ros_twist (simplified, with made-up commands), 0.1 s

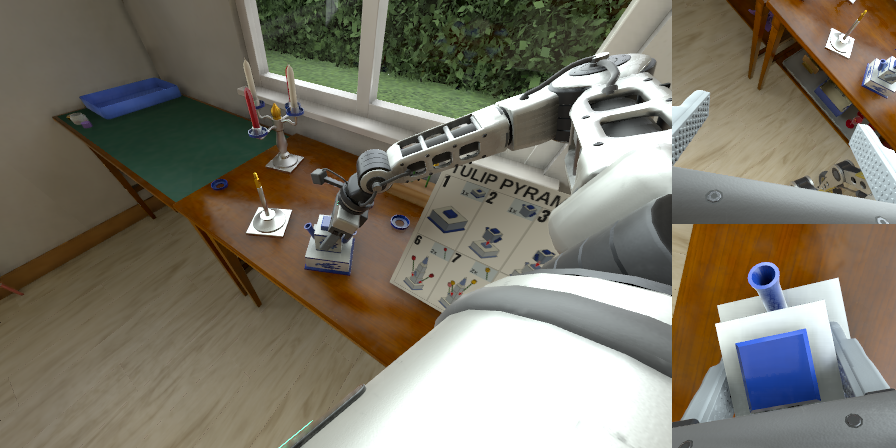R 414 -221 82, 28 31 -91, 75 -67 0, 61. L 258 372 490, 62 -40 -68, -48 -87 7, 110. Base. Head -33 48. Camera 106 -43 512, 56 -36 -74, -54 -84 0

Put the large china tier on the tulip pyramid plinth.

right_twist: {linear: {x: 0.000, y: 0.000, z: 0.000}, angular: {x: 0.00, y: 0.00, z: 0.00}}
right_gripper: {position: 0.085}
left_twist: {linear: {x: 0.000, y: 0.000, z: 0.000}, angular: {x: 0.00, y: 0.00, z: 0.00}}
left_gripper: {position: 0.110}
cmd_vel: {linear: {x: 0.000, y: 0.000}, angular: {z: 0.00}}
head: {pan: 0.00, tilt: 0.00}
